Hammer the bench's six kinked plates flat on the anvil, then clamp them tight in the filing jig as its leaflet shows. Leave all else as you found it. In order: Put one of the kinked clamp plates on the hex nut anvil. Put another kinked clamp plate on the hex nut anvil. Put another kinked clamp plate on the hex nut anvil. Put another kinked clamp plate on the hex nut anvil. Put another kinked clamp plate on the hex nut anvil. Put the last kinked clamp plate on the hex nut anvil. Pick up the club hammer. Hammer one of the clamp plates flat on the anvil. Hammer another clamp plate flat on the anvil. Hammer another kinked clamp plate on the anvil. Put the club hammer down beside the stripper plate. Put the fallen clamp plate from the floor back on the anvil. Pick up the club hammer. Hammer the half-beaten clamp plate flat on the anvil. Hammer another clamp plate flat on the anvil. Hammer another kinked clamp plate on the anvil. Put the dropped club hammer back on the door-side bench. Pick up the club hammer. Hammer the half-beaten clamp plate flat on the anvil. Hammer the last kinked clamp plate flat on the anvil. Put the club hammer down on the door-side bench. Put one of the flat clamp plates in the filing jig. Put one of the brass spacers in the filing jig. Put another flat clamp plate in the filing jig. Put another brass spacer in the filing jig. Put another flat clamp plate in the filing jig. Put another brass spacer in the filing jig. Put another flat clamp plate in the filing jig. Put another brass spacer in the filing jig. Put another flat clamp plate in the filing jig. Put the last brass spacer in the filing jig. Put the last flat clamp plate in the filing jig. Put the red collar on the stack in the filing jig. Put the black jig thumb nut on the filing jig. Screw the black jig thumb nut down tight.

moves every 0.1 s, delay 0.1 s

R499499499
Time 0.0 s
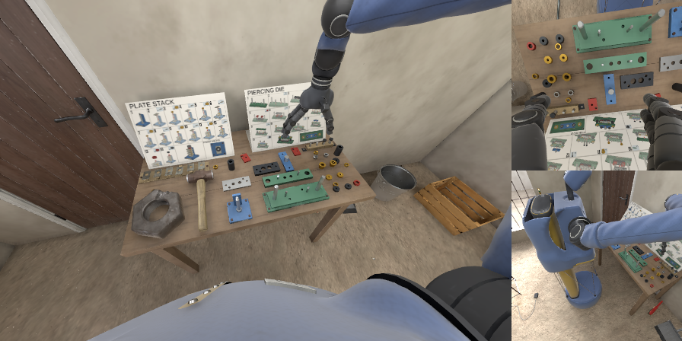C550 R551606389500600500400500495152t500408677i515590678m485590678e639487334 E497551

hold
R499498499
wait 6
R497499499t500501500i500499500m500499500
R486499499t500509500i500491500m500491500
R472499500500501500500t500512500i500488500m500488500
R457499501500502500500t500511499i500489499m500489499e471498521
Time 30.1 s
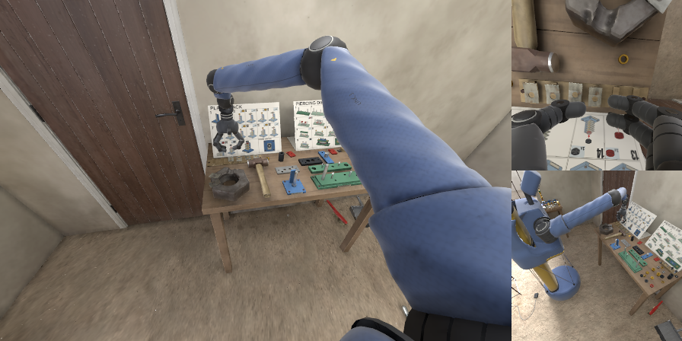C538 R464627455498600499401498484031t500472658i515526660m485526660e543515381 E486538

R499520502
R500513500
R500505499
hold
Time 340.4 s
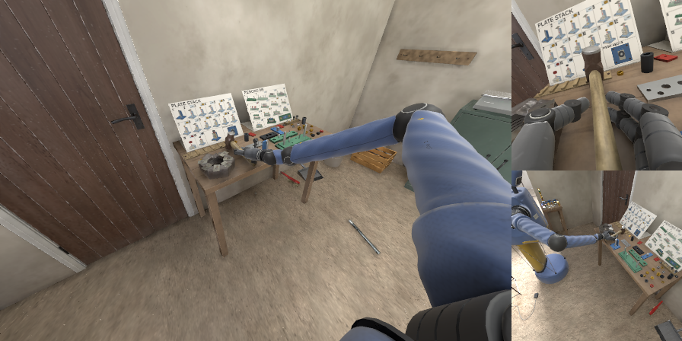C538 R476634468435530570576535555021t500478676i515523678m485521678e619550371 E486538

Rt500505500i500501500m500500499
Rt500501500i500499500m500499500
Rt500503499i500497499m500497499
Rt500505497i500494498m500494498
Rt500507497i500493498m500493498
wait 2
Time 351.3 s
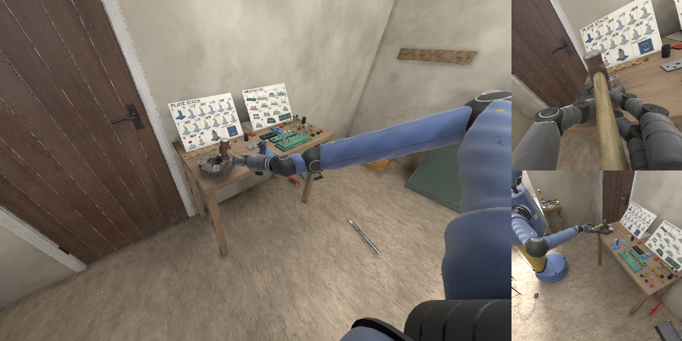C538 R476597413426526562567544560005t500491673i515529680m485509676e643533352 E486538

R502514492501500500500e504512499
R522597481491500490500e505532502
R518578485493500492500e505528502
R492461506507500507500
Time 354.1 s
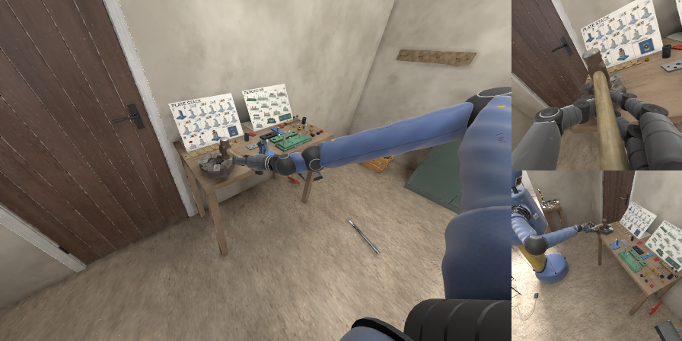C538 R481618409429537560570543557002t500492673i515530681m485504674e644539354 E486538

R477398516513500513500
R482418510511500510500
R494473499
hold
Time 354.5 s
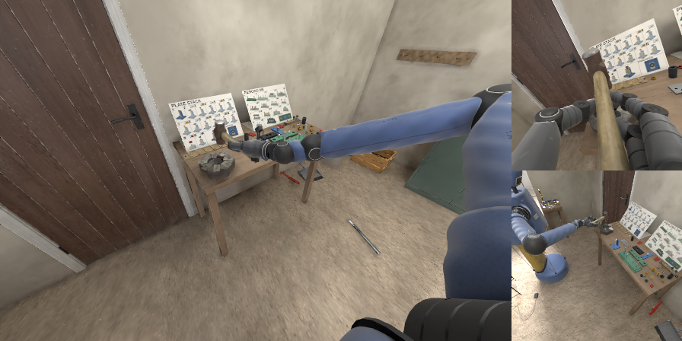C538 R475592414426525563566544560003t500493673i515531681m485505674e645534353 E486538

R499492501504500503500
hold
hold
hold
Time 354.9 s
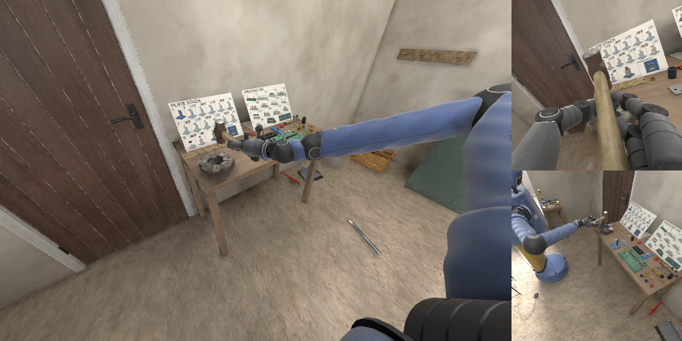C538 R475592414426524563566545560003t500493673i515531681m485505674e644533352 E486538

hold
R498494498
R497494498
R497494498
hold
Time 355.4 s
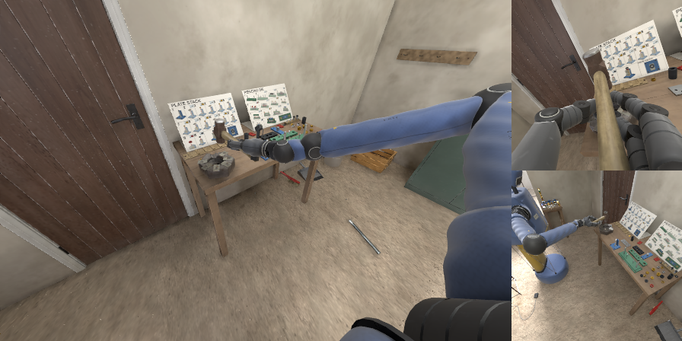C538 R474591414426524563566545561003t500493673i515531681m485505674e644533353 E486538

hold
R499497512503500502500
R499499528503501501500
R498501543502503501500e486495511
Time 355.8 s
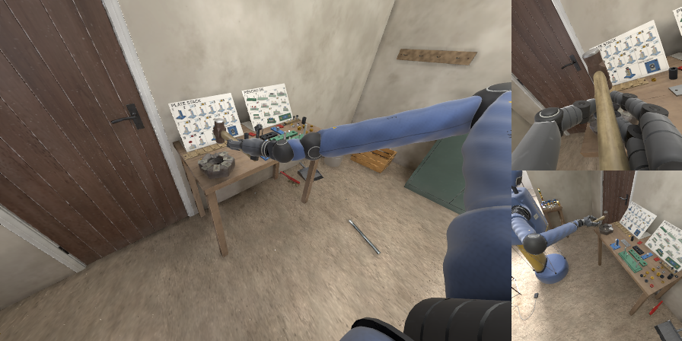C538 R474591417426525563566544560003t500493673i515531681m485505674e643533354 E486538

R498502550502504500500e483492513
R498501554502505500500e479497515
R499503553501506500500e480504515
R499501553501506499500e479502515
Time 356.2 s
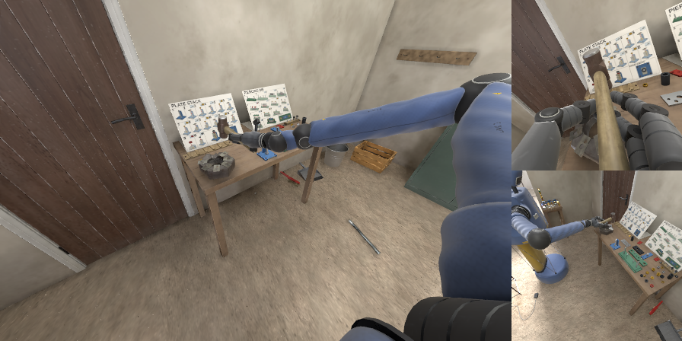C538 R474596442431529567571544554003t500493673i515531681m485505674e634528359 E486538

R498502553501505499500e477504516
R498507552502505500500e476508517
R499516548502505500500e477514517
R500531533e483526515
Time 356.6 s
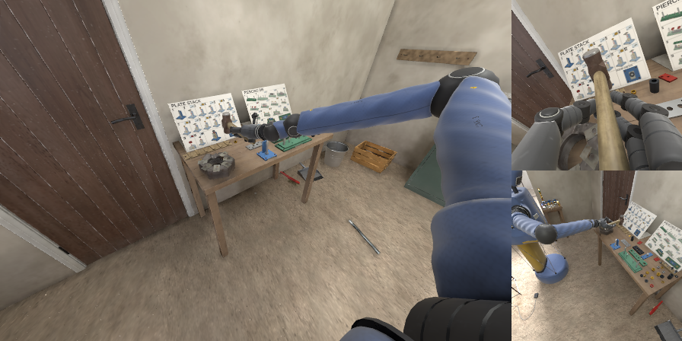C538 R474600462436533569576543549003t500493673i515531681m485505674e623528366 E486538

R500542518e488534513
R501545506e490535511
R500541500e494533508
R499534497e494530507
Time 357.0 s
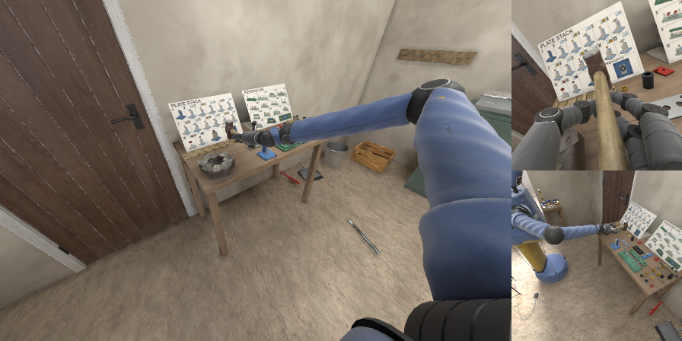C538 R474620469438535570577543547003t500493673i515531681m485505674e618538370 E486538

R500527497e496527505
R500519498e496522504
R500513498
Re500512500
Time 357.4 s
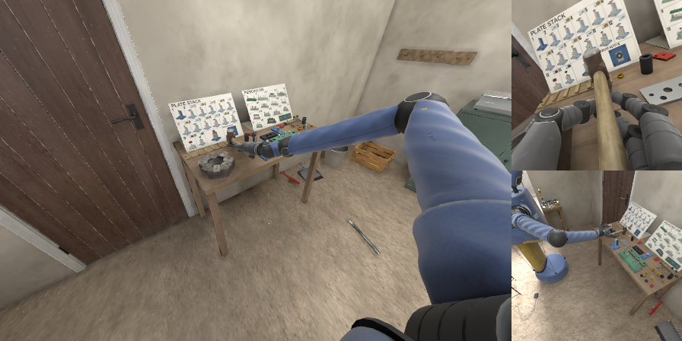C538 R474630469438535570577543547003t500493673i515531681m485505674e617544372 E486538

R499497498e500510501
hold
hold
Re501508500
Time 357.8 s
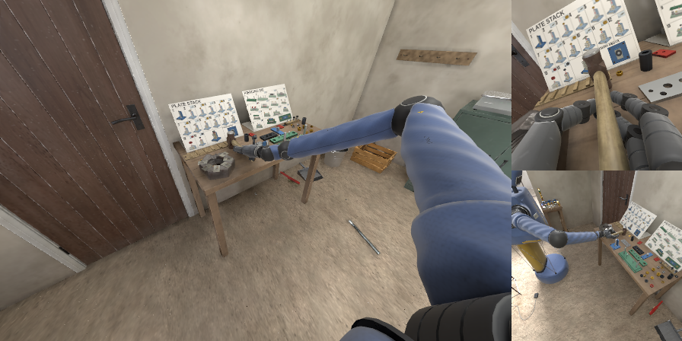C538 R474632469438534570577543547003t500493673i515531681m485505674e617545372 E486538

Re502507499
Re502507500
Re501505499
R498498499500500499500t500509496i500482495m500496498e499507501
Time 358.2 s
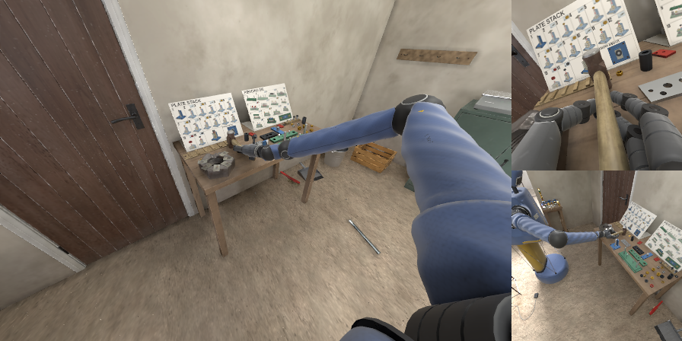C538 R474631469438534571577543548003t500493673i515531681m485505674e617544372 E486538

Rt500499500i500499500m500499500e499507501
R499499499t500498500i500501500m500501500
Rt500497500i500502500m500503500
Rt500497500i500503500m500504500
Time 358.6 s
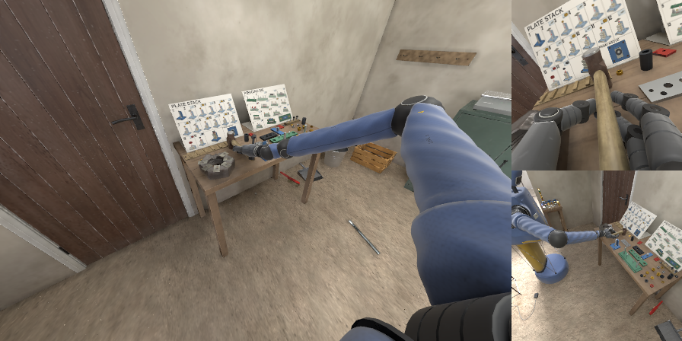C538 R474632469438536570578542547007t500491673i515534682m485506675e617545372 E486538

Rt500489501i500504498m500514501
Rt500479503i500510497m500522502
Rt500478503i500507497m500528502
Rt500484502i500502498m500529501
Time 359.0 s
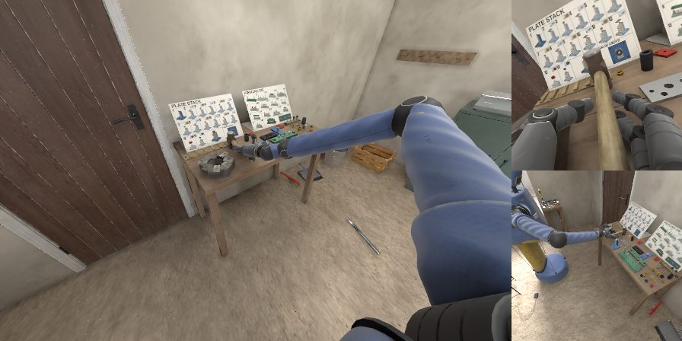C538 R474631470438535570577542547033t500476675i515540679m485522676e617546372 E486538

Rt500492501i500495499m500514501
Ri500494500m500501501
Rt500498500m500494501
hold
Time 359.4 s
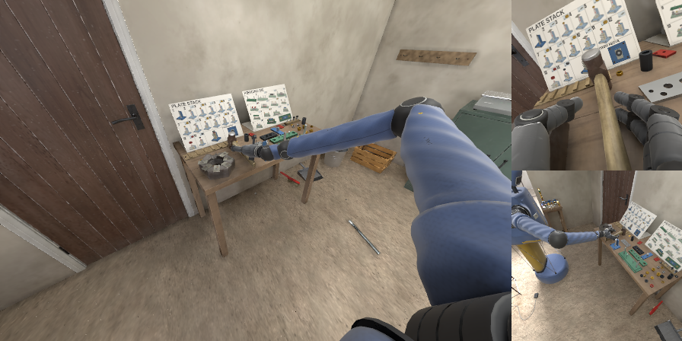C538 R474632470438534570577542547051t500464676i515537678m485540678e617546372 E486538

Rt500499500
Rm500497500
Rm500497500
hold
Rm500497499
